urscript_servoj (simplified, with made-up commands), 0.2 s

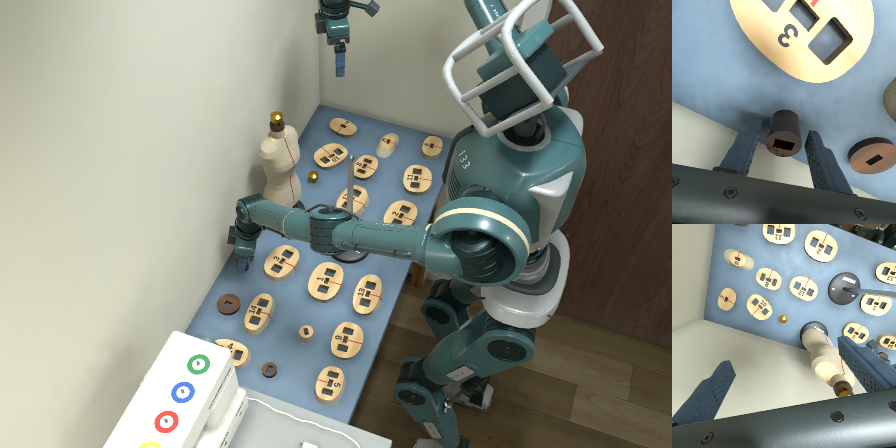R joints 128 39 -116 83 118 -95 8, 499 -243 452, -1 -1 -100, -51 86 0, 110. L joints 73 -1 -125 28 -79 52 -126, 620 110 30, 19 7 -98, -32 95 0, 48. Torso joints 429. Base. Camera 10 1082 1567, 22 -59 -78, -94 -35 0
right: servoj([2.2276, 0.6844, -2.0167, 1.4451, 2.0564, -1.6499, 0.1328])
right: rq_move(0)
left: servoj([1.2708, -0.0234, -2.1760, 0.4963, -1.3717, 0.8994, -2.1959])
left: rq_move(145)
set_torso([0.429])
set_base([0.000, 0.000, 0.0000])

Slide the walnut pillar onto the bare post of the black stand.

left: rq_move(237)
